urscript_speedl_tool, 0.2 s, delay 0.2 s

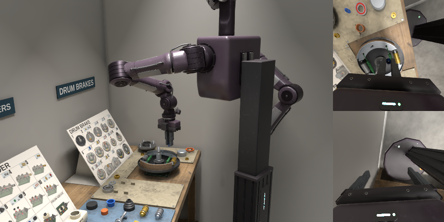R 447 775 1501, 1 100 1, 3 1 -100, 110. L 5 506 1398, 0 100 0, 78 0 -63, 13. Base. Camera 1502, 0 24 97, 100 2 0

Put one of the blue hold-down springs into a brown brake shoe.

speedl(in_tool([-0.001, 0.001, -0.001, 0.00, 0.00, 0.00]), a=5) # right
rq_move(0) # right
speedl(in_tool([-0.223, -0.031, 0.026, 0.00, 0.03, -0.76]), a=5) # left
rq_move(255) # left
set_base([0.000, 0.000, 0.00])
